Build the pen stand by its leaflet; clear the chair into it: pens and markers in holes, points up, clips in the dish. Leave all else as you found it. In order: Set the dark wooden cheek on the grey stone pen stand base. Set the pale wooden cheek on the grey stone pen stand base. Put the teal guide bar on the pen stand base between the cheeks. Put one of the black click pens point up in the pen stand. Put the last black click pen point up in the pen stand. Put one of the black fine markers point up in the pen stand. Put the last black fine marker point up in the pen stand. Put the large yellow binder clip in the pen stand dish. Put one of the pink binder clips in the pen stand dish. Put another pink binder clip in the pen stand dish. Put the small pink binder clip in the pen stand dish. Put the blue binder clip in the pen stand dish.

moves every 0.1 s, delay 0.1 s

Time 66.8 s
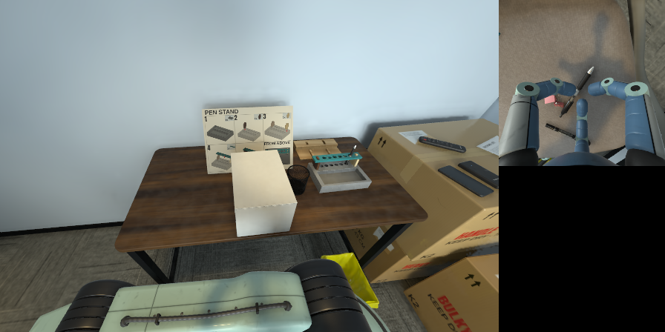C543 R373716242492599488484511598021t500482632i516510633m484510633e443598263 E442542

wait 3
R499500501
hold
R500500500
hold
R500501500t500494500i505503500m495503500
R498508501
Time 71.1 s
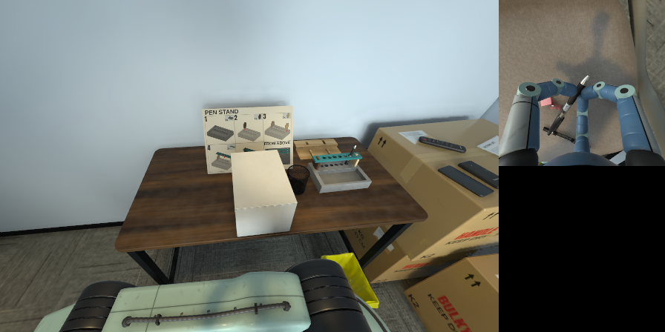C543 R373717243492599489486510598006t500483633i506505633m494505632e443598263 E442542

R536460523505502488500
R539462529506502486500
R539463534506503486500
R537464536506504487500
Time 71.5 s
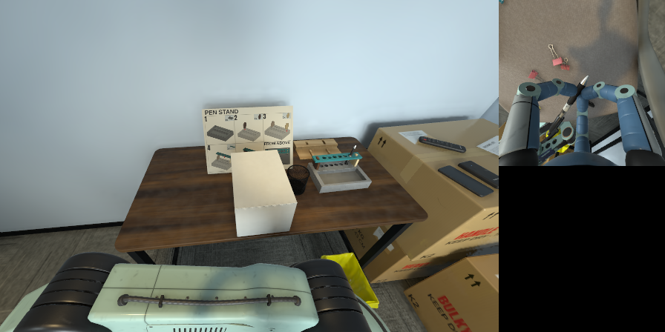C543 R388700253506600495489506599006t500483633i506505633m494505632e445577267 E442542

R534463538506504489500
R531462540506504490500
R528461542506505491500
R526461542505506493500
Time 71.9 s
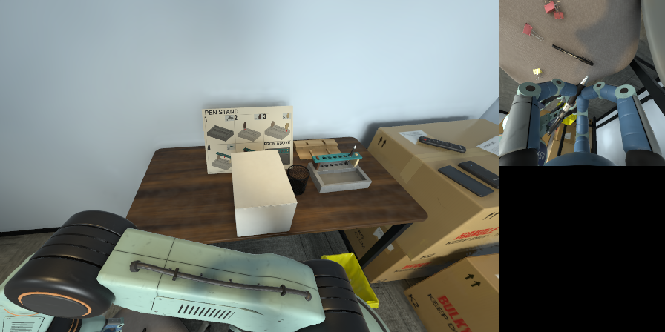C543 R403684269521598502495499600006t500483633i506505633m494505632e451562275 E442542

R524459543505506495500
R523459544505506497500
R522459545505507499500
R521459545505507500500
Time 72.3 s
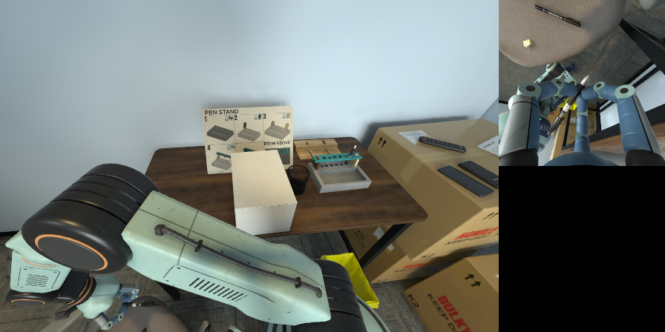C543 R414667288527596507504492600006t500483633i506505633m494505632e460548283 E442542

R521459545505507501500
R521459545506508503500
R522459545506508504500
R524460545506508505500
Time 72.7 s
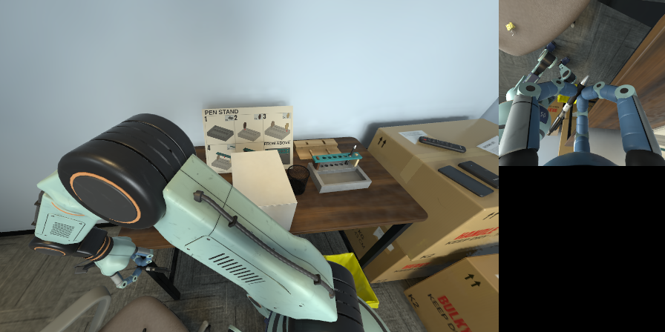C543 R422649307525596511515485598006t500483633i506505633m494505632e474534289 E442542

R526461544506508505500
R527462543507508506500
R529462544508509507500
R530464542508509507500
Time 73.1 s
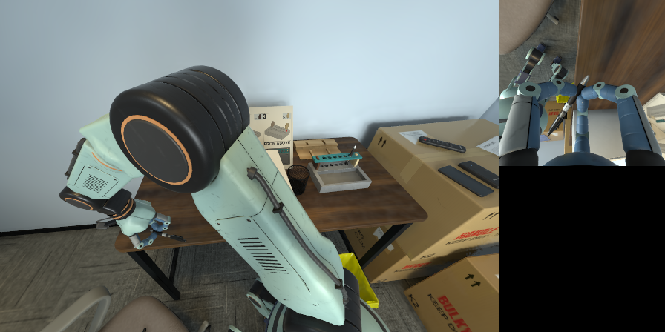C543 R433632326518597516528479594006t500483633i506505633m494505632e490523292 E442542

R533464542508508507500
R535466540509508507500
R537467540511509508500
R539469539511509508500
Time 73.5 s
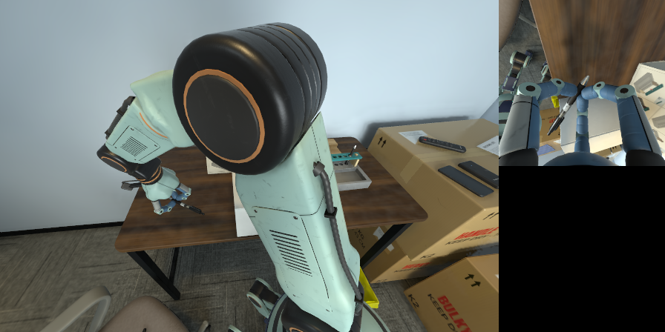C543 R447617345509596526543473586006t500483633i506505633m494505632e506515289 E442542

R540472537511508507500
R543472538512509507500
R545475537513509507500
R546478536514508506500
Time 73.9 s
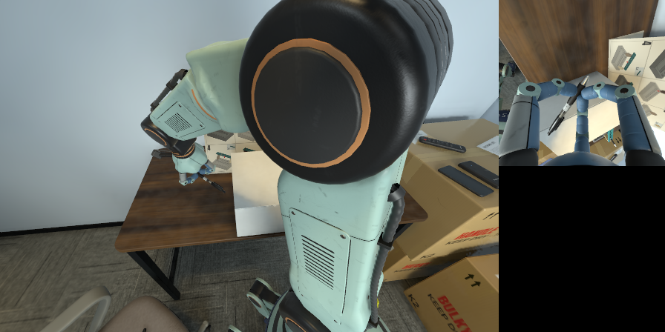C543 R464604362501592540557466575006t500483633i506505633m494505632e519510281 E442542

R548481536514508505500
R550483535514509505500
R551487533515509504500
R552489533515508504500
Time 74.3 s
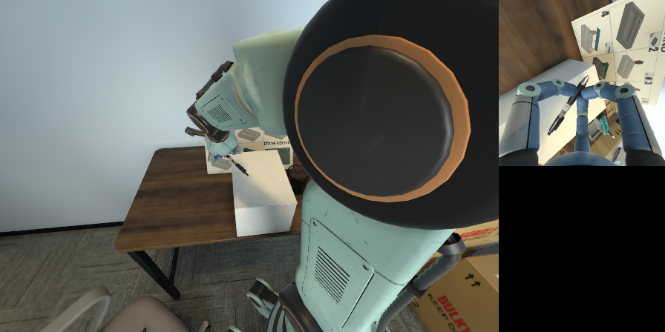C543 R484595378499582557569459560006t500484633i506505633m494505632e524509273 E442542

R554492533514507504500
R555493532514507505500
R557495530515507505500
R556497528514507505500
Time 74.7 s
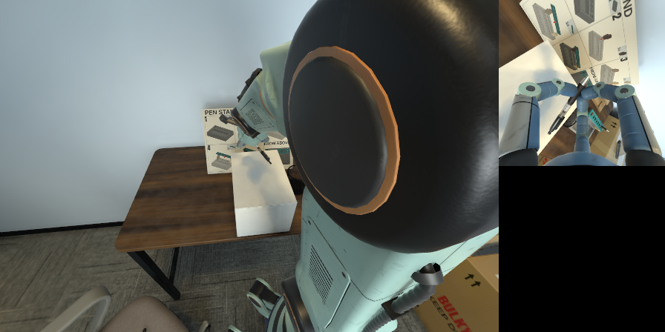C543 R507591393500569573578454543005t500484633i506505633m494505632e522509271 E442542

R558498528514507507500
R560498528514506508500
R561498525514506509500m506495495
R560499522515506510500
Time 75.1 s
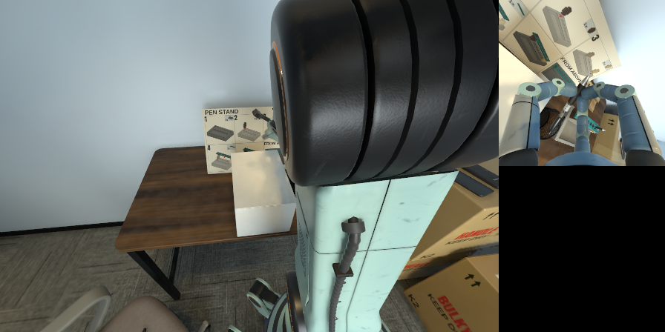C543 R531590405501553585586456526005t500484632i506505633m494505632e520510280 E442542

R561499521516506512500
R561500519516506512500
R562501515516506512500
R562502511517506513500
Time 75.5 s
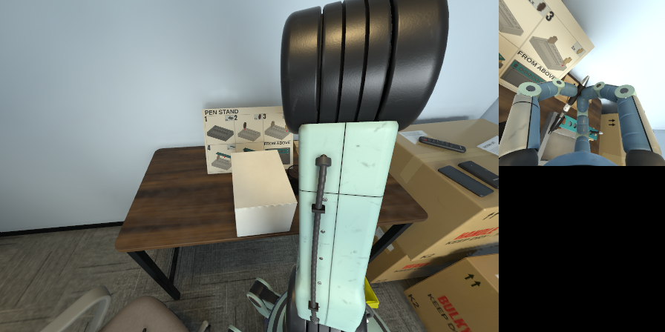C543 R556589414501534594594468511005t500484632i506505633m494505632e525512296 E442542

R562504508517506512500
R562506505517506511500
R559509502517506511500
R554512499516505509500
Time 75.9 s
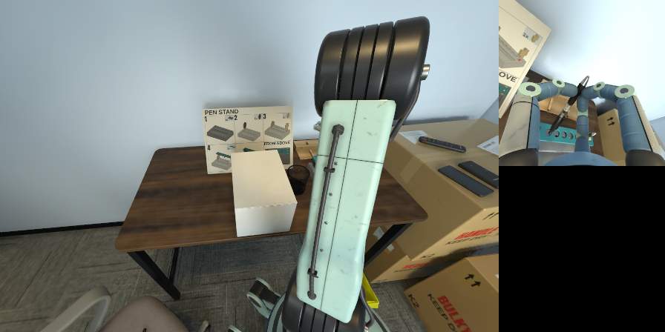C543 R583590418505512599599485497005t500484632i506505633m494505632e540518313 E442542

R544516499513504507500
R536518500510503505500
R524519503507503503500
R515519505505502502500
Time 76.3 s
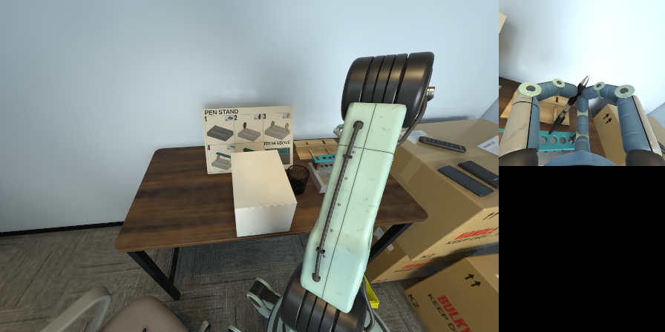C543 R602595418510494599599497490005t500484632i506505633m494505632e556528325 E442542

R507514505
R502509503
R500505501
R500502501
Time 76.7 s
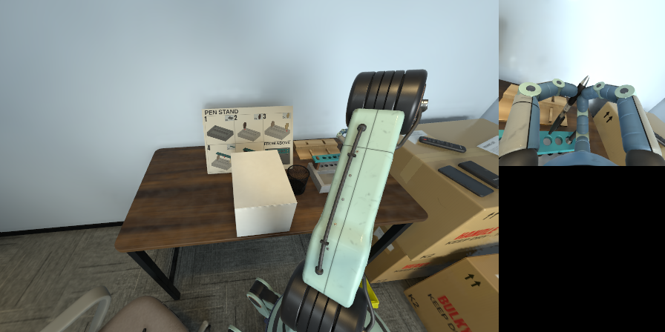C543 R607601420512490599599499488005t500484632i506505633m494505632e561534331 E442542

hold
hold
R499503498
R499507496501500498500
